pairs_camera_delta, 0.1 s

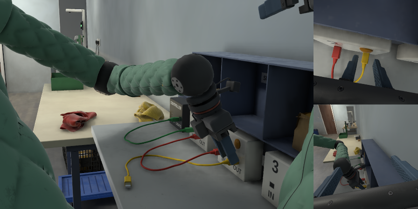R 220 -153 482, -13 -5 99, 97 -22 12, 110. L 163 115 730, 43 84 32, 27 22 -94, 34. Camera 327, 1 -98 -22

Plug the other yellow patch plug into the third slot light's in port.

R: position x=+0 y=+0 z=+0 rotation rx=-0.1 ry=+0.0 rz=-0.1 | L: position x=-23 y=-24 z=-11 rotation rx=+0.0 ry=+5.4 rz=+1.3
